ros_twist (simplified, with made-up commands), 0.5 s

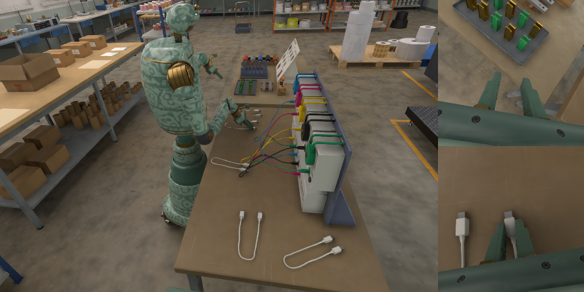R 412 -44 876, 65 -12 -75, -15 -99 2, 15. L 280 491 1014, 63 15 -76, 25 -97 1, 32. Base. Camera 134 -1315 1674, 5 81 -58, 99 -9 -5

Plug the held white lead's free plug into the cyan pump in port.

right_twist: {linear: {x: -0.019, y: -0.031, z: 0.036}, angular: {x: 0.00, y: -0.02, z: -0.11}}
right_gripper: {position: 0.000}
left_twist: {linear: {x: 0.066, y: -0.047, z: 0.052}, angular: {x: -0.06, y: 0.25, z: -0.04}}
left_gripper: {position: 0.032}
cmd_vel: {linear: {x: 0.000, y: 0.000}, angular: {z: 0.000}}
